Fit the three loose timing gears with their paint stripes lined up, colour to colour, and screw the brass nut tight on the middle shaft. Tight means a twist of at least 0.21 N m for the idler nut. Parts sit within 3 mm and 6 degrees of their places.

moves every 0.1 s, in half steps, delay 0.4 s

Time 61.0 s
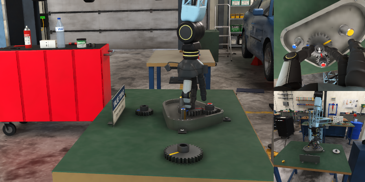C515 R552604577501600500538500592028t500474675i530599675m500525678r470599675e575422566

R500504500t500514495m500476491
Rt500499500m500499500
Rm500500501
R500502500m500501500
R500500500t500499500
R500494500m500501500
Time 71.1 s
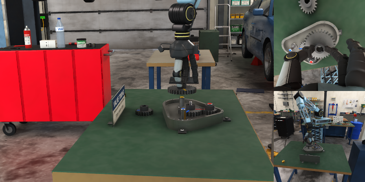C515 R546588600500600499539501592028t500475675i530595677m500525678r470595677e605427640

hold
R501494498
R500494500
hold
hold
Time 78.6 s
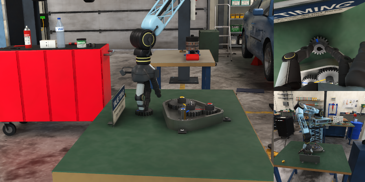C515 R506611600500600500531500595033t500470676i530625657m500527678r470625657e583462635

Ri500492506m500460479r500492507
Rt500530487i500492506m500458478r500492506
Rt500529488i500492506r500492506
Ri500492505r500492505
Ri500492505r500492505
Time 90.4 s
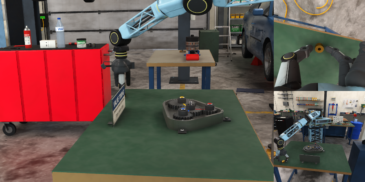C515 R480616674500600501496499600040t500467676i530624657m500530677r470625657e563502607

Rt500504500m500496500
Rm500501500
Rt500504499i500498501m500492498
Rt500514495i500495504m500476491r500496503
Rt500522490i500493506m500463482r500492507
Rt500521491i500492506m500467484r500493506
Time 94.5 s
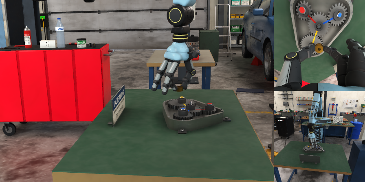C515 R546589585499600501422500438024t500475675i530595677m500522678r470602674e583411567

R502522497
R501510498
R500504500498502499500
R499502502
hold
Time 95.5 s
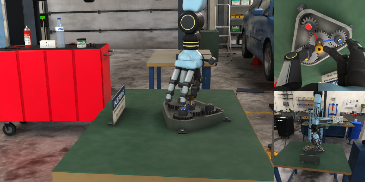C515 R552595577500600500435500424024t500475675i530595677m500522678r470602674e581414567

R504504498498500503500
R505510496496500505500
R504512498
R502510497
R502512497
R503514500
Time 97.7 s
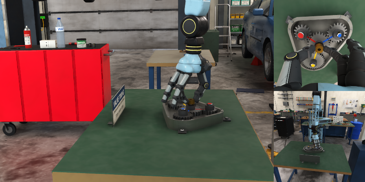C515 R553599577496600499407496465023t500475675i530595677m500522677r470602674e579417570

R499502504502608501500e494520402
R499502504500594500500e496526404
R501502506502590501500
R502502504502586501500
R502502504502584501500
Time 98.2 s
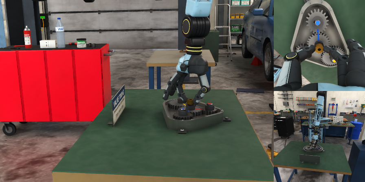C515 R552599577495600504428494569023t500476675i530595677m500522677r470602674e578419550

R502502504502584501500t500522492m500466484
R503502502502584501500e501536430
R505502504500584500500
R505502504500584500500
R503502502500584500500
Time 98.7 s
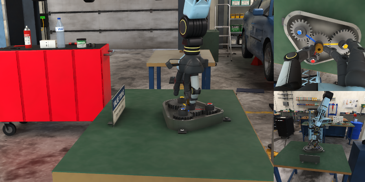C515 R552599577499600506496494600023t500475675i530595677m500521677r470602674e578426529

R504502501500586500500
R504502501500588500500t500521492m500468485e499532462
R504502501500590500500
R506502499500590500500
R506502499500592500500e500534464
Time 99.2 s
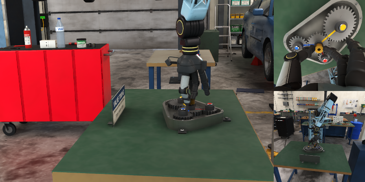C515 R552599578503600504564495576023t500475675i530595677m500521677r470602674e578433518

R504502498498594499500
R504502498500594500500e499528474
R504502498500594500500
R502502497498594499500
R502502497498596499500e498510493
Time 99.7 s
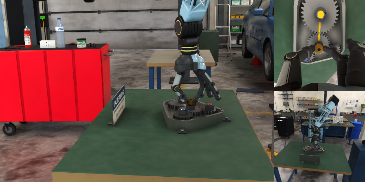C515 R553599578505600501599495515023t500475675i530595677m500521677r470602674e577438512

R502502497497590500500t500512496m500481493
R502502497500576500500t500502499m500496499
R502502497500556500500t500499500m500501500
R500502497500530500500
Rt500499500
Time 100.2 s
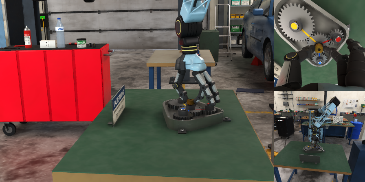C515 R553599578504600497578495437023t500475675i530595677m500521677r470602674e577442509

Rm500501500
Rt500496500m500503500
Rt500493500i500514493m500508500r500510493
Rt500493500i500520488m500507500r500516489
Rt500497500i500520487m500504500r500518487
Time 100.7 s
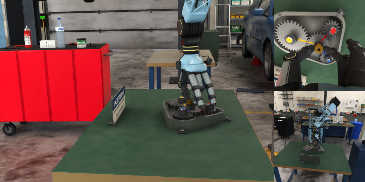C515 R553600577502600495546495411027t500472675i530595677m500523678r470602674e577443509

R500500500500498500500t500501500i500516488r500513490
R497502500500480500500i500511491r500508494e498506496
R494502501500458500500t500501500i500507494r500505496
R496502499500432500500
R498502499500414500500e502498497
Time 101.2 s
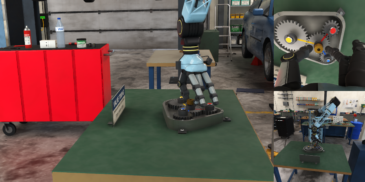C515 R553600577502600495546495412041t500466675i530615665m500530678r470618662e577443509

R501500498501406498500i500501499
R501500498501408498500
R502500501501408498500e500464536
R503500502500408500500
R502498501500408500500
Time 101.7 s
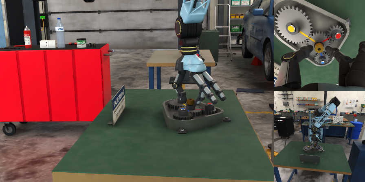C515 R553600577504600497584495447040t500467675i530624657m500530678r470625657e577443508

R501498498501410498500
R501500498501410498500
R502500501500412500500
R502500501500412500500e501474531
R502498501500414500500
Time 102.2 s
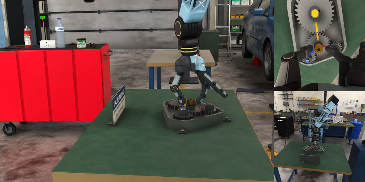C515 R553600577505600502596494526040t500467675i530624657m500530678r470625657e577436516

R501498498500414500500
R502500504501416498500
R502500504501416498500e499472554
R500500500500414500500e499472564
R500498500500414500500
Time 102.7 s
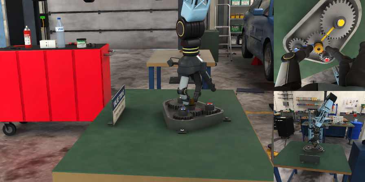C515 R553600577503600505556494582040t500467675i530624657m500530678r470625657e577430523

R500500503500416500500
R502500501500414500500
R502500501500408500500
R500500503500400497500
R499498502500392497500
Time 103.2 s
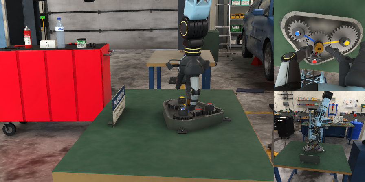C515 R553600578499600507484493598040t500467675i530624657m500530678r470625657e577423538

R497500500500386500500
R499500502500382500500
R498500503498380499500
R497500498500380497500
R498500499501382498500m500499500
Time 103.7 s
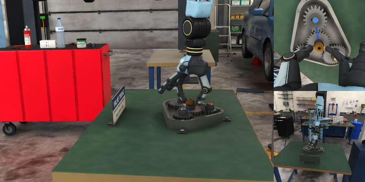C515 R553600577495600504410494543040t500467675i530624657m500530678r470625657e579417566

R500500500500382500500t500504500m500496500
R500500500498384499500t500507500m500492500
R498500499498402499500t500510500m500495500
R498500499501428498500t500504500m500495500
R500500500500468500500m500501500
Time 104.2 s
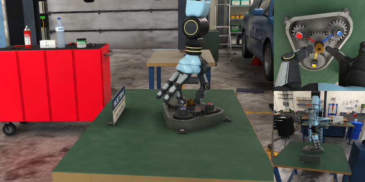C515 R552600577494600498413494451040t500467675i530624657m500530678r470625657e580417576

R501500498500506500500t500506498i500498502m500486495r500499501
R502500501500542500500t500517493i500495504m500471487r500495504
R502500501500570500500t500527488i500493506m500458478r500491507
R502498501499592502500i500492506m500460480
R502498501499606502500i500492506r500492506
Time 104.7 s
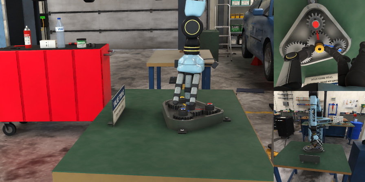C515 R552600577498600495469494405028t500474676i530624657m500525678r470625657e580418583

R502498501500614500500i500492506r500492505
R502498501500616500500t500524490i500492505m500461481r500492505
R502498501500614503500i500492505m500462481r500492505
R503498502500614503500i500492505r500492505
R502498501500614500500i500492505r500492505
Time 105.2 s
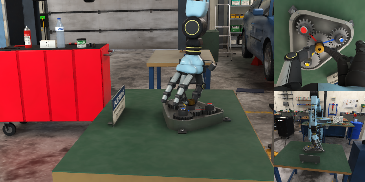C515 R552600577494600497414494450022t500476675i530614665m500522677r470614666e579417577

R502498501500614500500t500523490i500492504m500463482r500491504e493506417
R502498501500610500500i500492504r500493503e494510405
R502498501500604503500e496516394
R502498501502596501500e498522388
R502498501502590501500i500498501m500464483r500498501
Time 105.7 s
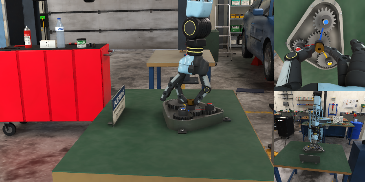C515 R553600577494600502408494539022t500476675i530603672m500522677r470602673e578418567

R502498501500586500500t500523491
R502498501500586500500m500465483e500532407
R502498501500584500500t500523491
R502498501502584501500t500523491m500467484
R502498501500584500500
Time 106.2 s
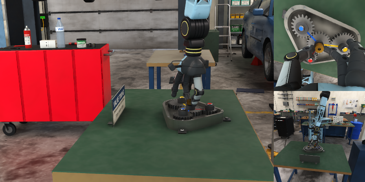C515 R553600577498600506482494598022t500476675i530595676m500521677r470595676e577423538

R502498501500584500500t500522491m500468485e504534442
R500500500500586500500m500469485
R500500500500586500500e503538444
R500498500500588500500
R500498500500590500500m500469486
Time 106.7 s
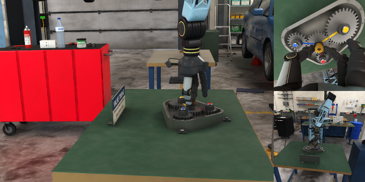C515 R553600577502600505548495588023t500475675i530595676m500521677r470595676e577429525

R500500500500590500500e499522479
R499500502500590500500
R500498500500592500500
R499498502500592500500e496514492
R500500503499594502500
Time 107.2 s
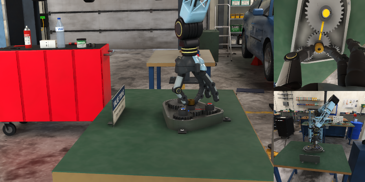C515 R553600577505600502596495528023t500475675i530595676m500521677r470595676e577437514

R502498501499594502500e500532470
R499498502499588502500t500512496m500482493e504538462
R500498500500574500500t500501500m500498500
R500498500500552500500t500499500m500501500
R502500501500526500500
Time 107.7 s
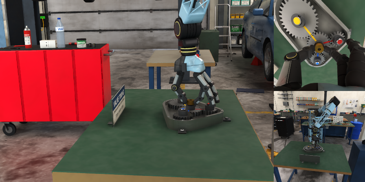C515 R552601577505600498586495450023t500476675i530595676m500521677r470595676e576441511

R500500500t500500499m500500499
Rt500499499m500500499
Rt500496500m500503500
Rt500493500i500515492m500507500r500514493
Ri500520489r500517491
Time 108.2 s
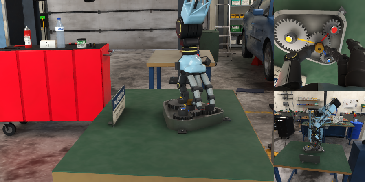C515 R552600577502600495546495411027t500474676i530595676m500524678r470595676e577446506

Rt500497500i500519488m500503500r500517490
R500500500500492500500i500515489r500516489
R500500500500470500500i500511491r500513490e500504497
R500500500500446500500r500509493
R501500498500424500500i500504497r500505496e502500497
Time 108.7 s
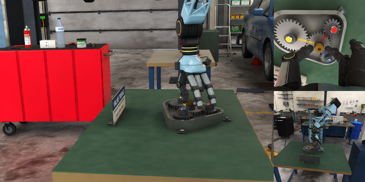C515 R552600577502600495546495411040t500467675i530610668m500530678r470608669e577446506

R503500500501412498500
R503500500501406498500e504496495
R501500498501406498500
R500500500500408500500e503490502
R502498501500410500500
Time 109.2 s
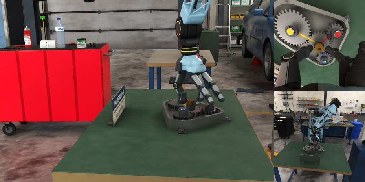C515 R552600577504600497578495438040t500467675i530625657m500530678r470625657e577446506

R504498501501412498500e501464531
R503500500501412498500
R500500503500414500500
R502500501500416500500
R500498500500418500500
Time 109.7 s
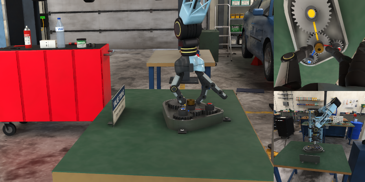C515 R553600577505600501600495507040t500467675i530624657m500530678r470624658e578444506

R502498501501418498500
R502500501501420498500e501478526
R502500501500422500500
R503500500500422500500e499476534
R500498503500422500500
